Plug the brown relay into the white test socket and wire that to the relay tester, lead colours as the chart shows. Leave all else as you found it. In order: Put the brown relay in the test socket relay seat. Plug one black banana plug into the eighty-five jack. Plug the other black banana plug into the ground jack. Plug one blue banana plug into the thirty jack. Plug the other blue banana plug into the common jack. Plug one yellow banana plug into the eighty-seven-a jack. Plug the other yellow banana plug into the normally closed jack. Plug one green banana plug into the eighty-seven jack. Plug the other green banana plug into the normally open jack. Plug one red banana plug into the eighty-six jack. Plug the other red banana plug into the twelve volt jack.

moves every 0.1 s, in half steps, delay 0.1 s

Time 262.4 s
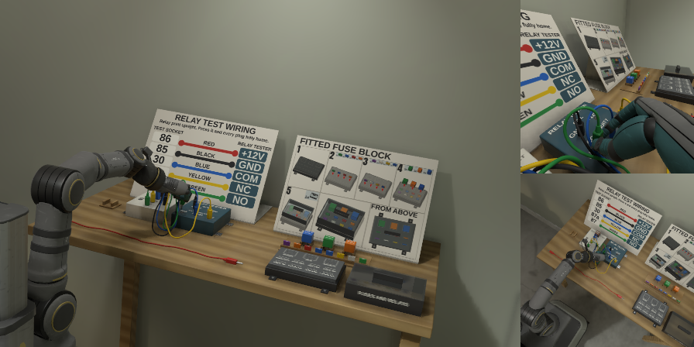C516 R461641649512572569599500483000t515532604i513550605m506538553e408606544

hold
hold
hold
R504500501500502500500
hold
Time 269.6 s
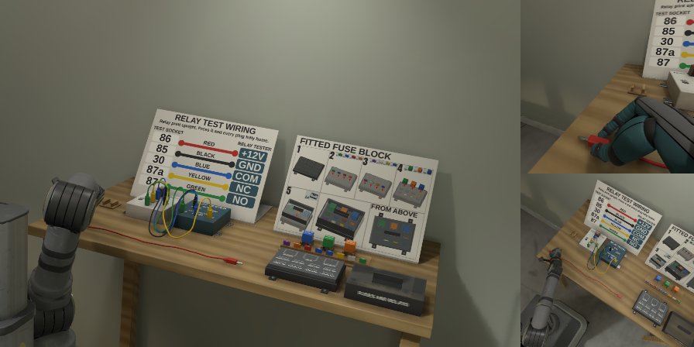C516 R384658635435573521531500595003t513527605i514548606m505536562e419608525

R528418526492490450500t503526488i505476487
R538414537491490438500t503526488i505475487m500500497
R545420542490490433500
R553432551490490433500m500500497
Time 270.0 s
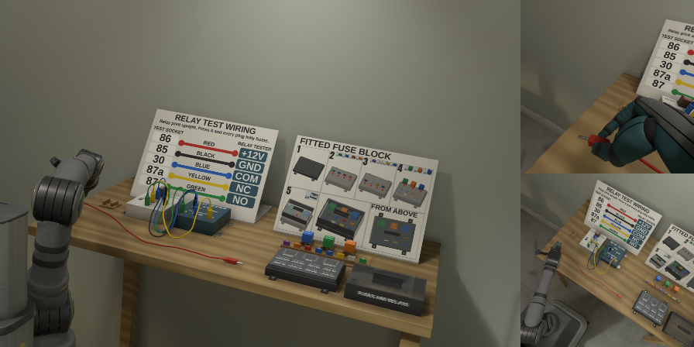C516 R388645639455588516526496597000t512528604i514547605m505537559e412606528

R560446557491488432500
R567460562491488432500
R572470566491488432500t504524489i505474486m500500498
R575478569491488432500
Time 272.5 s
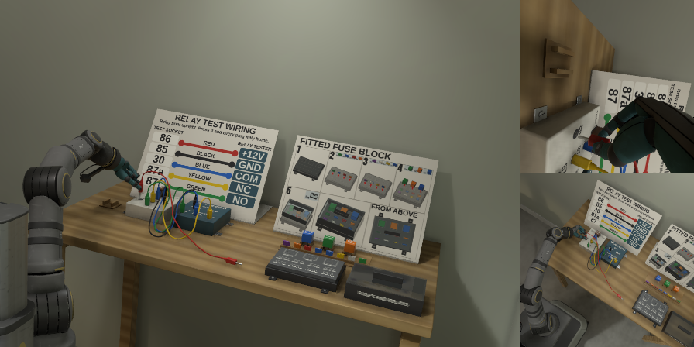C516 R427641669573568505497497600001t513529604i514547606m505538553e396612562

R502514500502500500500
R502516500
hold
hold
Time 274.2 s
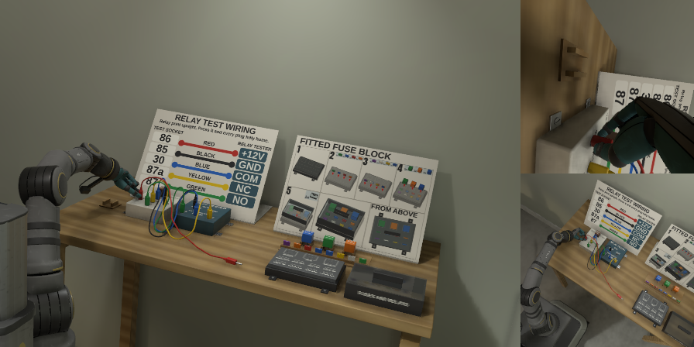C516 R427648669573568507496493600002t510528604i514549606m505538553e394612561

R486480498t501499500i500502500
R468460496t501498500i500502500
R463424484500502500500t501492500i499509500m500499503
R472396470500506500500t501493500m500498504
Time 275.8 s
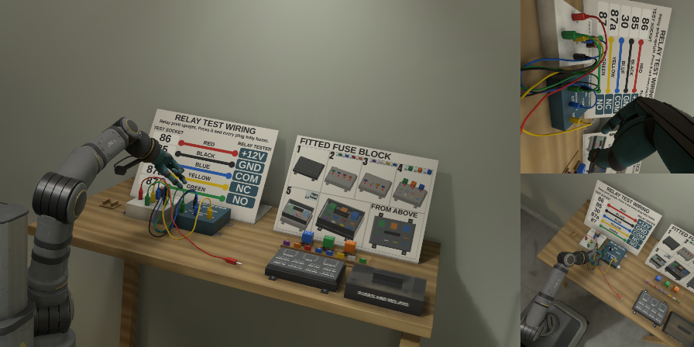C516 R464622626571570491516497599015t512520605i513558606m505536562e413606531

R616528408498512501500
R609546414498512501500
R592572424498512501500
R576594437498512501500
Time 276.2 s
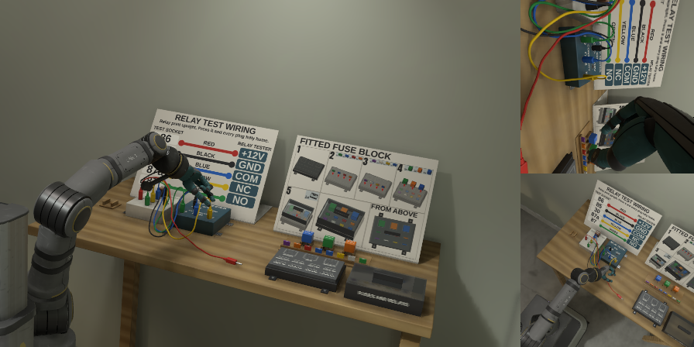C516 R484628610569570485523498597015t512520605i513558606m505537563e418608521

R560610449498512501500e499504481
R550612457498510501500e498500493
R538598466498508501500e495498503
R527576476500506502500e492496508
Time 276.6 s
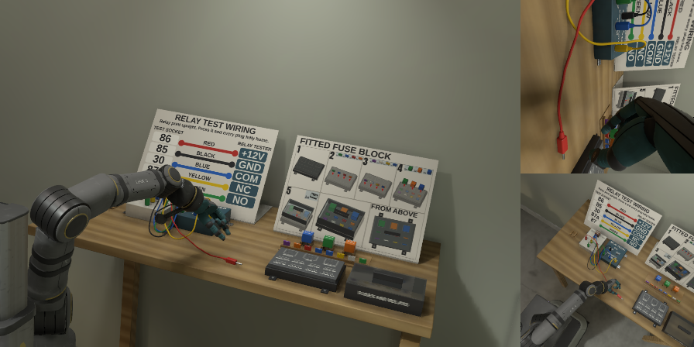C516 R495646600568571479529500596015t512520605i513558606m505537563e418609517

R516544487e494498509
R507520496e499498506
Re500500502
hold
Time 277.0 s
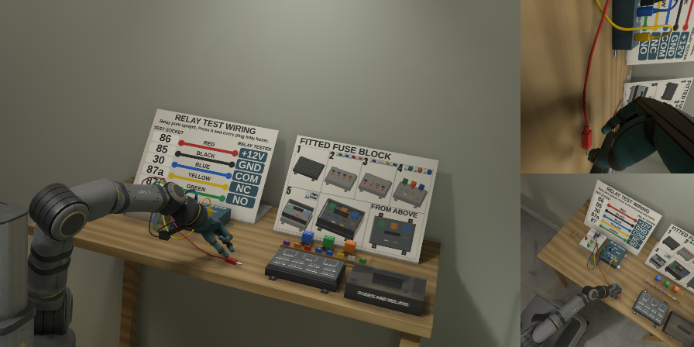C516 R497654598567571478532500595015t512520605i513558606m505537563e417608518

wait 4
R500500502
hold
hold
hold
R506506501498512500500t500506500i500494500
R512514503498524500500
R514524503500526500500t500506500i500493500
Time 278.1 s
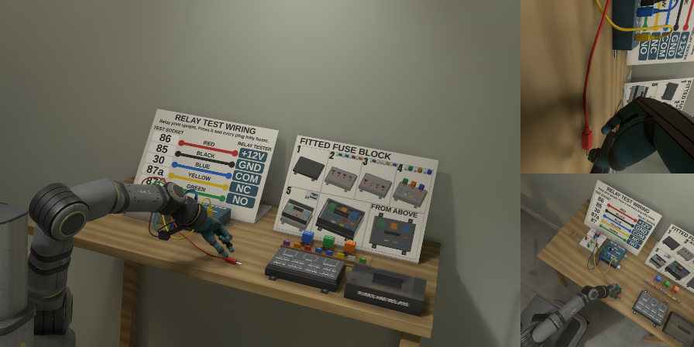C516 R497654598566571477533500594013t512521605i513557606m505537563e416608519

R510528501500520500500t500506500i500493500
R506520500t501506500i501493500
Rt500506499i501493499
Rt501506498i501492497m500500499
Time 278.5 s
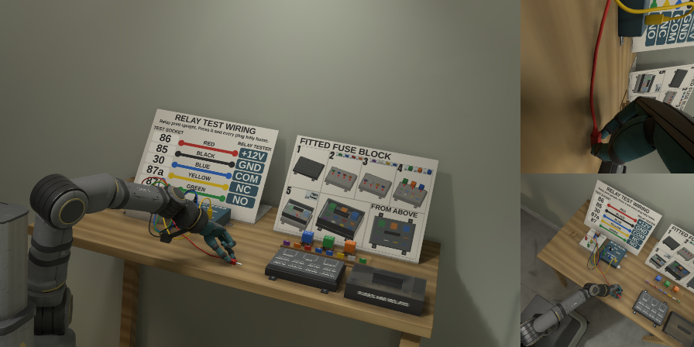C516 R499658598563571468545500589003t512528605i513550606m505537563e414606527

R502498500t502516494i503483493m500500497
R501480504505502503500t503525489i505475487
R497456512510504511500t504527487i506473486m500500497
R496430526521510522500m500500497
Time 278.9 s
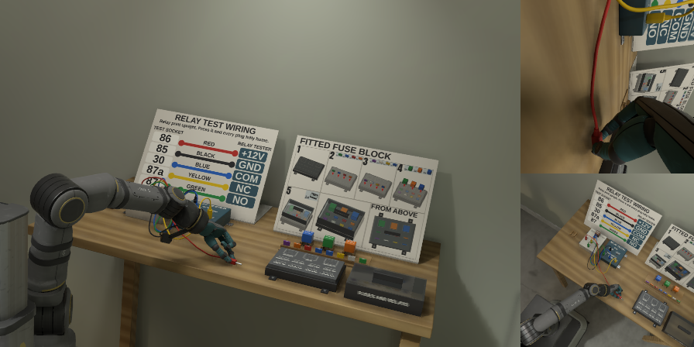C516 R499658598562571468545500589001t512529605i513548606m505537560e414606527

R493414535531514533500e513500514
R492408547539518541500m500500497e511498532
R489412553542518544500e499496551
R488426555540518539500e476496577
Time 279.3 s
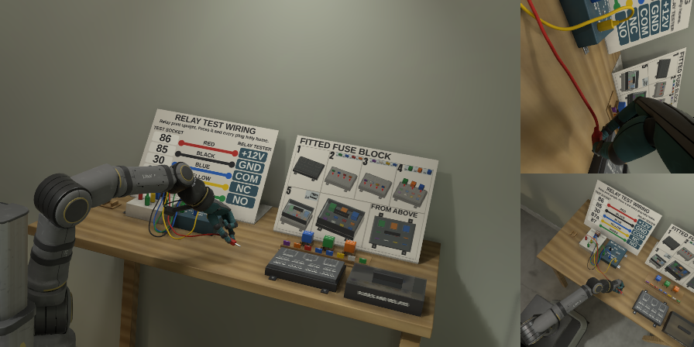C516 R498645603547585477553494585000t512530604i513548606m505537557e416606529

R487442552535516532500m500500498e449500605
R487452552532512527500e450508607
R486462564536514530500
R483470582540516537500t504526488m500500498
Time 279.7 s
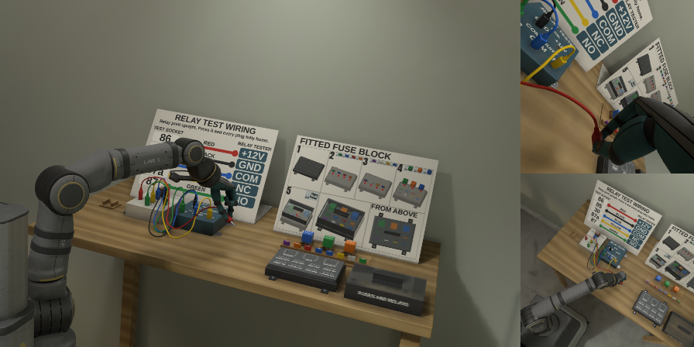C516 R494634613526596493563489577000t512530604i513548606m506537555e409606545

R480476596544518544500
R476480601546518547500
R476482603548518547500
R474482603548520545500
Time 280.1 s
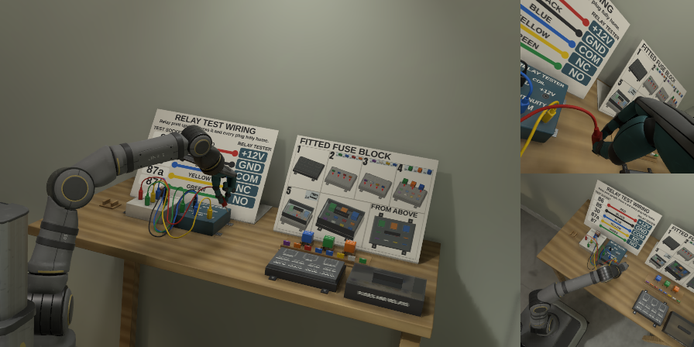C516 R490629628503599515573488567000t512530604i513548606m506537553e410610559

R474490601546520545500
R476500595546520545500
R480528579543518542500
R484558556540516537500
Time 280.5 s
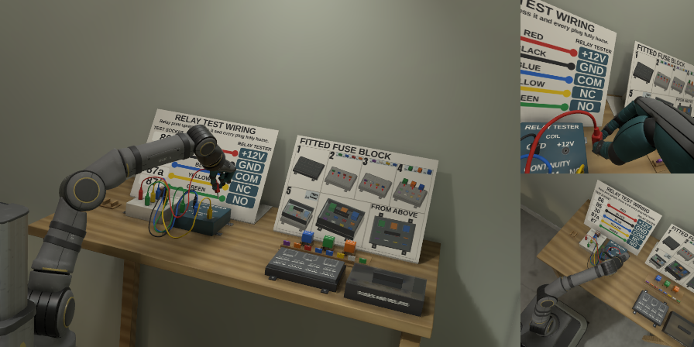C516 R485627647480589542583492555000t512530604i513548606m506537553e414614566

R488576532530514528500
R492574516523510522500
R496552507513506514500e491496496
R499528504
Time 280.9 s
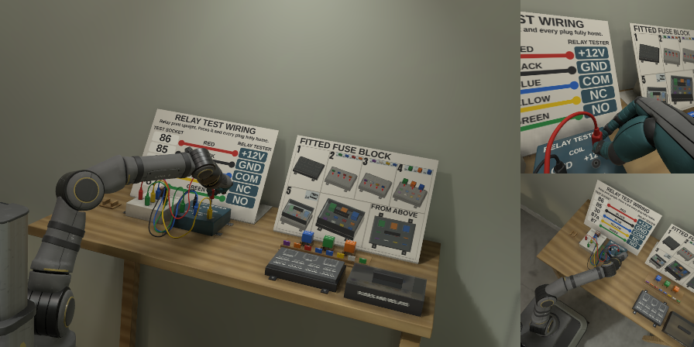C516 R482637655469573561588499547000t512530604i513548606m506537553e413613565

hold
hold
hold
R504502501500500498500
R506504500
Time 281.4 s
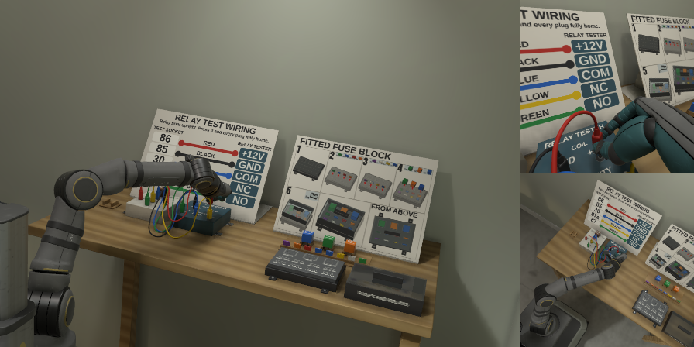C516 R481641656467570563589500546000t512530604i513548606m506537553e412613565

R506508500
R502510500
R502512500
R500514500
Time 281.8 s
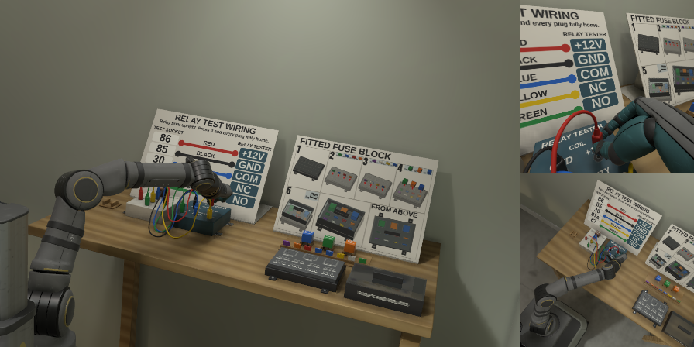C516 R482642656468571563589499546000t512530604i513548606m506537553e412613565

hold
R500506500
hold
hold
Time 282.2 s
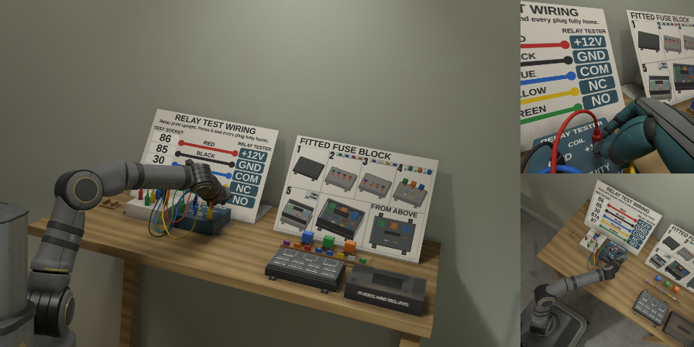C516 R482644656468570563589499546000t512530604i513548606m506537553e412613565

R502512500
R502522500
R500530500500500500500
R500530502
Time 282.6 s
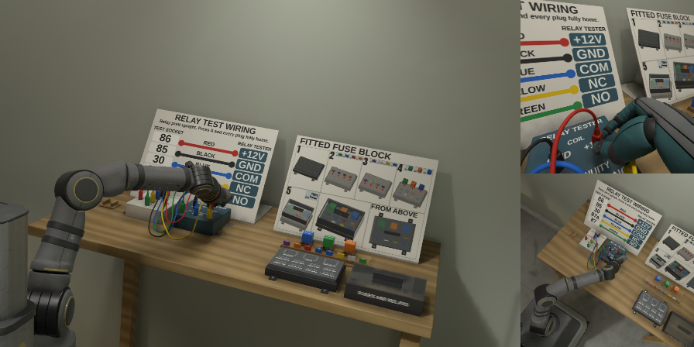C516 R482645656468570563589499546000t513530604i513548606m506537553e412613565

R500526502
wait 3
R499512504t502523490i505476488
R499510504t500507497i502493496m500499502
R499508504t499488500i500513500m500499506
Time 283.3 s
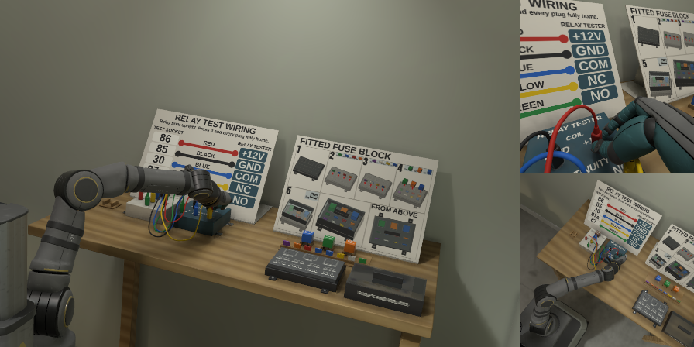C516 R482647656468570564589499546000t514530604i513548606m506537553e412613565

R502502500t498481500i499520500m500500508
R507488489t498479500i498522500
R513468474t499483499i499512499m500500504
R517440459t500488499i500503500
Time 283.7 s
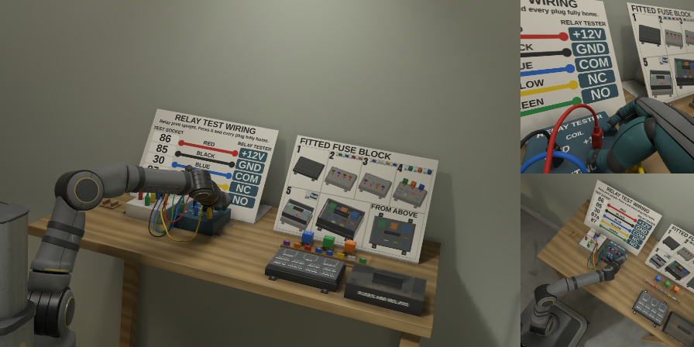C516 R482647655468571563589499546024t513515604i513565606m506537560e413613565

R519420449
R515402440t499497500
R513398433t500504501
R510408420500500502500t500507501
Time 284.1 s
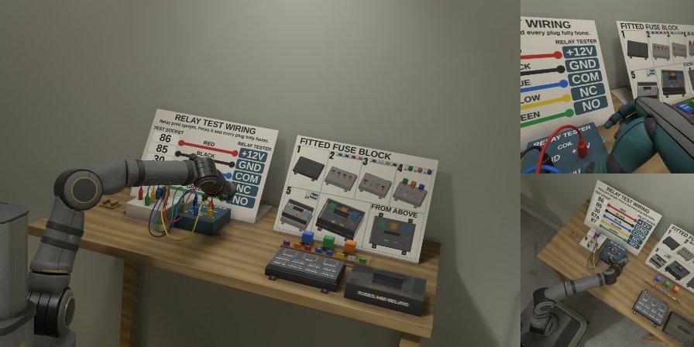C516 R485635647468571563589499546036t513503604i513569606m506536562e413611560

R512430414
R510454422
R507470440
R505484466
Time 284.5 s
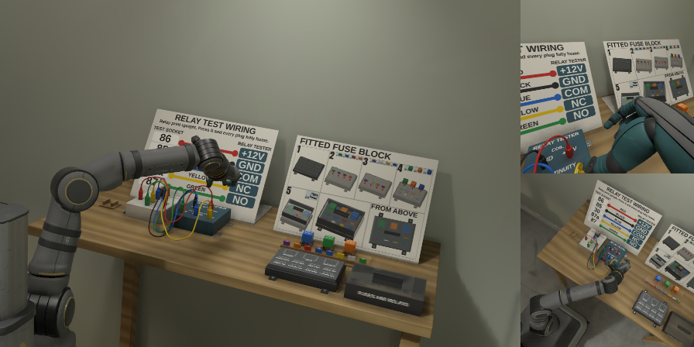C516 R487622633468570563589500545030t513510605i513568606m506536562e413608552

hold
hold
R500500500
hold
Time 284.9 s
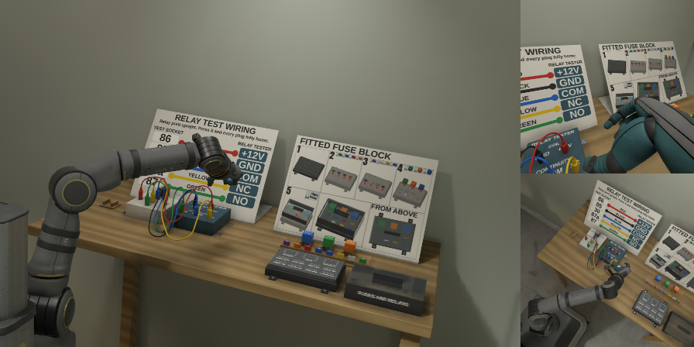C516 R488620629468570563589500546030t513510605i513568606m506536562e413607550

hold
hold
hold
hold
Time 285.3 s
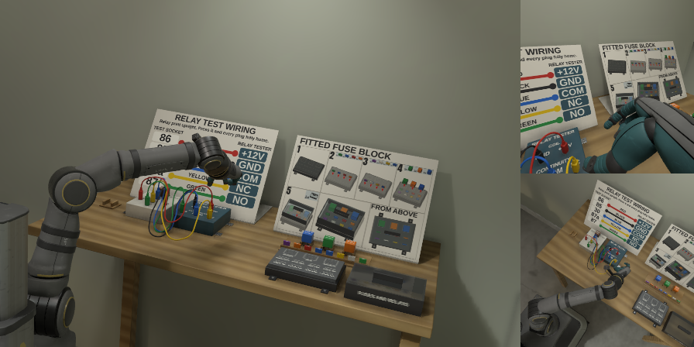C516 R487620629468570563589500546030t513510605i513568606m506536562e413607549

hold
hold
hold
hold
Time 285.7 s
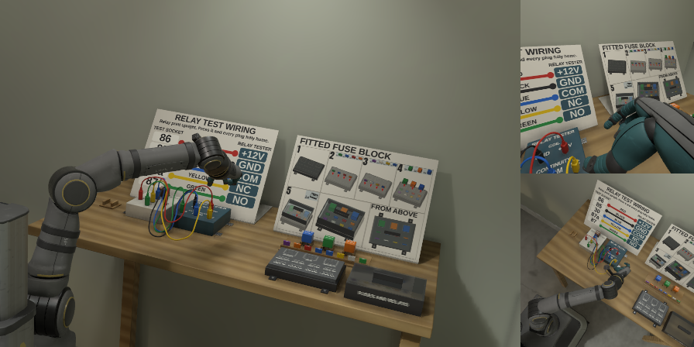C516 R487620629468570563589500546030t513510605i513568606m506536562e413607549

done
